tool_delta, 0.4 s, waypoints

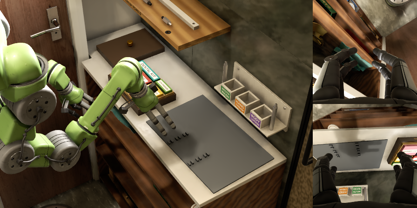R -19 1215 1267, 33 92 23, -52 -3 85, 126, tips 18 -83 141, 18 83 141, -18 82 142, -18 -82 142. L -306 1411 1497, 32 93 19, -93 27 24, 37, tips 18 26 147, 18 -26 147, -18 -26 147, -18 26 147. Base. Camera 2152, -1 68 74, 100 1 0

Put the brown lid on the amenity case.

R503476499501503500500t500500499i500501500m500500500r500500500 L500500500500500500501t500500500i500500500m500500500r500500500 B500500500
